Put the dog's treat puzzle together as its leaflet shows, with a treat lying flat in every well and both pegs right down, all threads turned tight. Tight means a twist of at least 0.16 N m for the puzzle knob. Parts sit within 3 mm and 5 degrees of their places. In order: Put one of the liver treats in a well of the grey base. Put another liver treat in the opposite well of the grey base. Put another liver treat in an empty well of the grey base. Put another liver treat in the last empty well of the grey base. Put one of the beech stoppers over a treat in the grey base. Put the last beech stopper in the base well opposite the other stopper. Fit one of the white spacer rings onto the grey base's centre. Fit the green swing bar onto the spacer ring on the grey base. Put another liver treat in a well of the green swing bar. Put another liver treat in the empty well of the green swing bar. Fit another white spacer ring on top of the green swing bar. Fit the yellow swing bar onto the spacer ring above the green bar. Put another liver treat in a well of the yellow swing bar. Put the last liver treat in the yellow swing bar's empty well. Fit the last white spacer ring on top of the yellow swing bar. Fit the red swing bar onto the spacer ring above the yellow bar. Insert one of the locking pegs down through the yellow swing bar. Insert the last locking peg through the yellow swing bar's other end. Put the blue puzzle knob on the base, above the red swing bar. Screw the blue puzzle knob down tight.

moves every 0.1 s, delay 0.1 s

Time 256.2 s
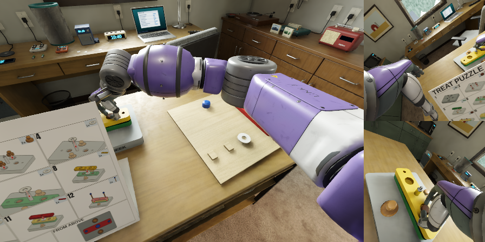C545 R441595341500600501415499552009t517530607i518562608m506545563r490543556e537548319 L374528258500600500546500411096t515512623i521394624m504394625r487393622e388525178 E473545

R500500500t500498500i500502500
R500494500t500497501i500503500
R501488500t500494500i499507500m500499503r500499503
R503480500t499493499i498508499m500500506r500498506
R507474499t499496499m500500506r500498506
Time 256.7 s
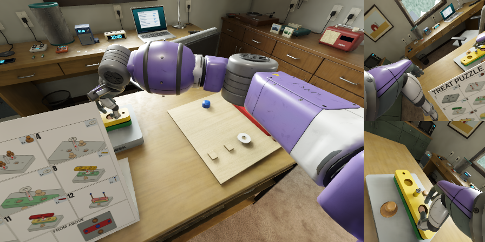C545 R442590341500600501415499552018t517523607i518569608m506544566r490541559e538545319 L374528258500600500546500411096t515512623i521394624m504394625r487393622e388525178 E473545

R516474498m500500506r500499506
R526476498i500501500m500499505e525486504
R536481498499499500500r500500503e535488503
R544486497499498499500
R548492496500498499500m500500501
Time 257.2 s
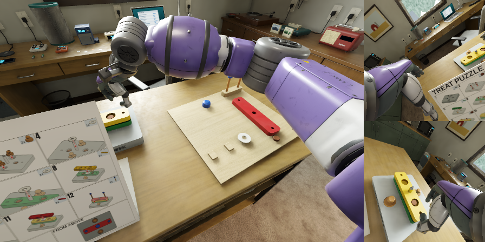C545 R458579340500600500414500551020t516522607i517572608m506544574r490540566e553539321 L374527258500600500546500411096t515512623i521394624m504394625r487393622e388525178 E473545

R552496496500498500500
R554500496499498500500
R553502496499498499500
R552504496499498499500e551497481
R554506496499498500500e552495476
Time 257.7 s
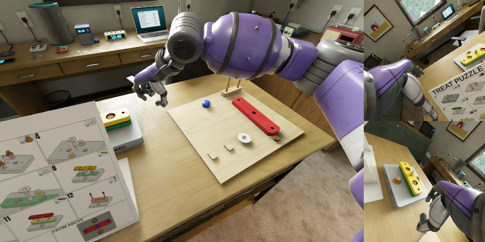C545 R489579337500600501412499548020t516522607i517572608m506544574r490540566e581539314 L374528258500600500546500411096t515512623i521394624m504394625r487393622e388525178 E473545

R554507495499498500500
R554508496499498499500
R551509496500498499500
R553510496500498500500
R552510496499498500500
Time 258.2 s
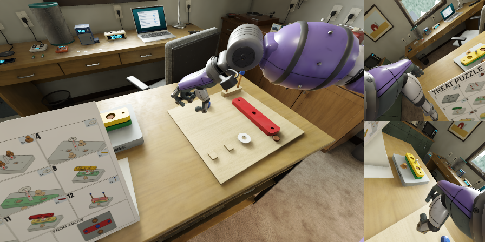C545 R515583335499600501410499545020t516522607i517572608m506544574r490540566e606537296 L374528258500600500546500411096t515512623i521394624m504394625r487393622e388525178 E473545

R552510496499498499500
R551510496
R551510497500498500500
R551511497
R551512496499498500500e516492465
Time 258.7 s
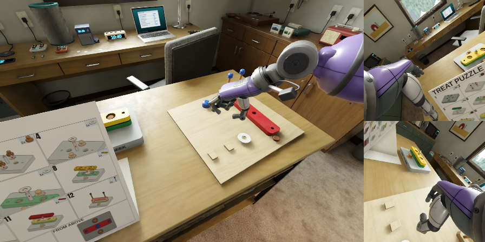C545 R543588333499600501409499542020t516522607i517572608m506544574r490540566e620531275 L374528258500600500546500411096t515512623i521394624m504394625r487393622e388525178 E473545

R551512496
R552512497500498499500
R551514496500498499500
R550515496500498500500
R549516496500498500500
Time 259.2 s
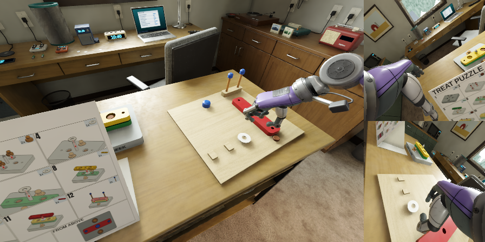C545 R571595330499600500408499539020t516522607i517572608m506544574r490540566e625528260 L374527258500600500546500411096t515512623i521394624m504394625r487393622e388525178 E473545

R544517497500498499500e503505488
R532518498
R522518498500499499500
R511516499
R503512500
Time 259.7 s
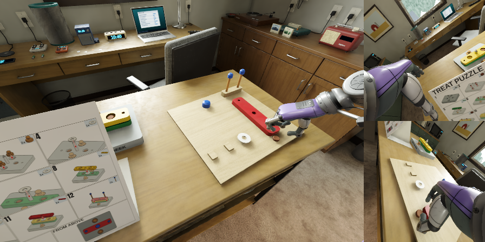C545 R587605329500600500407500537020t516522607i517572608m506544574r490540566e625530256 L374528258500600500546500411096t515512623i521394624m504394625r487393622e388525178 E473545

R500507500
hold
hold
hold
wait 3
R499504501
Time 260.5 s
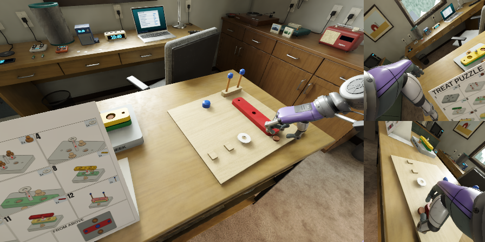C545 R587607329500600500407500537020t516522607i517572608m506544574r490540566e625531257 L374528258500600500546500411096t515512623i521394624m504394625r487393622e388525178 E473545

R499508502
R499511502
R500511500
R500509500
R500507500
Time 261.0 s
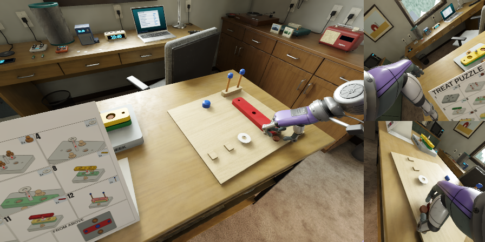C545 R586612330500600500407500537021t516522607i517572608m506544574r490540566e625532259 L374528258500600500546500411096t515512623i521394624m504394625r487393622e388525178 E473545

hold
R500501500
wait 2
Rt501503500
Rt501505500
hold
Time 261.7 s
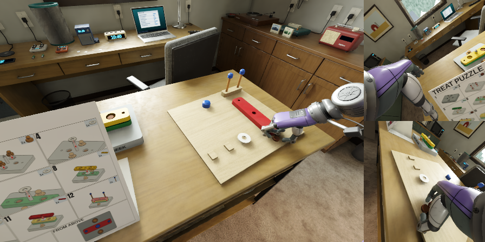C545 R586613329500600500407500537018t517525607i517572608m506544574r490540566e625532260 L374528258500600500546500411096t515512623i521394624m504394625r487393622e388525178 E473545

hold
hold
Rt500501500
Rt500501500
Rt500501500
Rt500502500
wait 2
Rt500501500
hold
Rt500501500
Rt500497499i500499499
Rt500500499i500496499m500500498r500500498
Rm500500497r500500497
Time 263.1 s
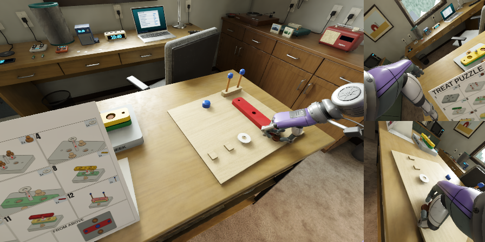C545 R586613329500600500407500537013t517529606i517570607m506544573r490540565e625532260 L374528258500600500546500411096t515512623i521394624m504394625r487393622e388525178 E473545

Rt500502499m500500497r500500497
Rt500502499i500498499m500500497r500500497
Ri500498500m500500497r500500497
Rm500500497r500500497
Rt500501500i500498500m500500497r500500497
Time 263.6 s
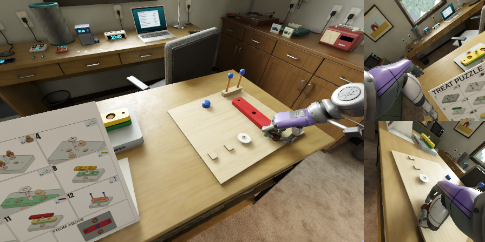C545 R586613329500600500407500537009t517531605i517567607m506544569r490540560e625532260 L374528258500600500546500411096t515512623i521394624m504394625r487393622e388525178 E473545

Rt500502500m500500497r500501498
Ri500498500m500500497r500501498
Rm500501498r500501499
Rt501500500i500499500m500501500r500501500
Rm500500502r500500501
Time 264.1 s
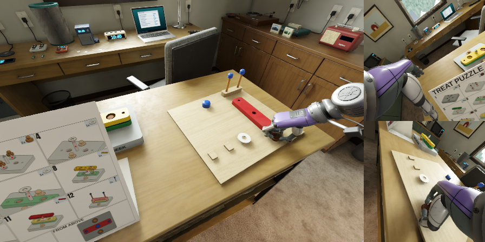C545 R586612329500600500407500537008t518532605i518566607m506545565r490542558e625532260 L374528258500600500546500411096t515512623i521394624m504394625r487393622e388525178 E473545

Rt500501500r500500502
Rm500499502
hold
hold
R500498500
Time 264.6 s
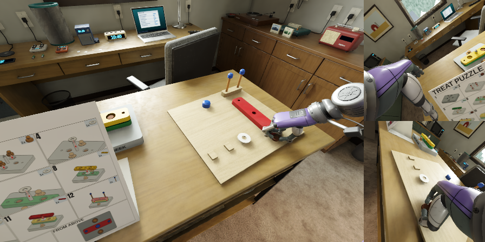C545 R586612329500600500407500537007t517532605i518566607m506544568r490542560e625532260 L374528258500600500546500411096t515512623i521394624m504394625r487393622e388525178 E473545

R500495500r500500501
R499491500
R497488500
R489484500499499500500
R479481500499498500500
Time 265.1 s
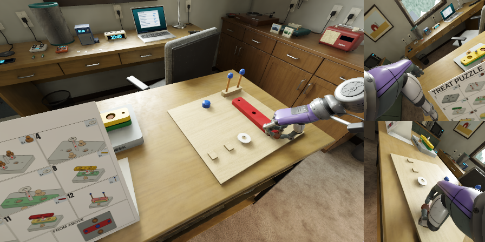C545 R584607330500600500407500536007t517532605i518566607m506544568r490542561e625531259 L374528258500600500546500411096t515512623i521394624m504394625r487393622e388525178 E473545

R465481500500498500500
R456483501500498501500
R451485500500498501500
R449487500500498500500
R448489500500497500500
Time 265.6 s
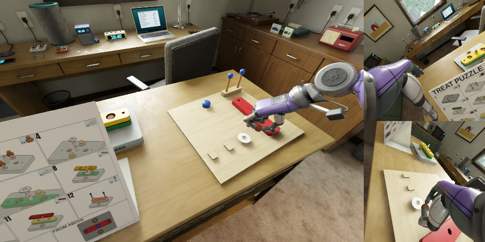C545 R561598330500600500405500533007t517532605i518566607m506544568r490542561e623530266 L374528258500600500546500411096t515512623i521394624m504394625r487393622e388525178 E473545

R447489500
R446490500500498501500
R448490500500497501500
R448490500
R448490501500498500500
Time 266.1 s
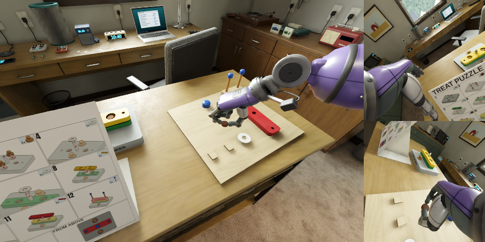C545 R529592330500600500404500528007t517532605i518566607m506544568r490542561e615535283 L374528258500600500546500411096t515512623i521394624m504394625r487393622e388525178 E473545

R447490500500497500500
R447490500e470507537
R448491500501498501500
R448490500501497500500
R447491500
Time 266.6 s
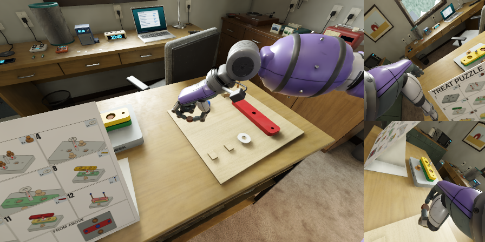C545 R504588330500600500403500523007t517532605i518566607m506544568r490542561e598539303 L374528258500600500546500411096t515512623i521394624m504394625r487393622e388525178 E473545

R446490501500498501500
R447491500500497501500e455500526
R447492500
R448493500501498500500
R447493500501498500500
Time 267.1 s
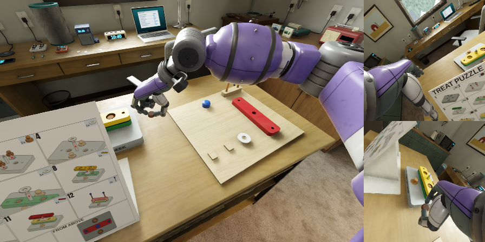C545 R475583330500600499402500519007t517532605i518566607m506544568r490542561e572540317 L374528258500600500546500411096t515512623i521394624m504394625r487393622e388525178 E473545

R447493500500498501500
R448494500500497501500t500502500i500499500e451496507
R447495500i500498500r500500499e448494504
R446496500501498501500t500502499m500500499
R446500500501498500500t500503498i500497499m500501498r500500498
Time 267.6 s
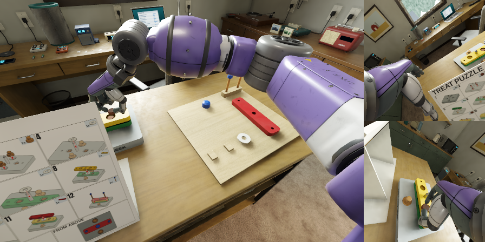C545 R443580330500600499401500514007t517533606i517565607m506544567r490542560e543539321 L374528258500600500546500411096t515512623i521394624m504394625r487393622e388525178 E473545

R447502501501497501500
R452506501m500501498r500501498
R459511500501498501500
R470516500t501503499
R482520501
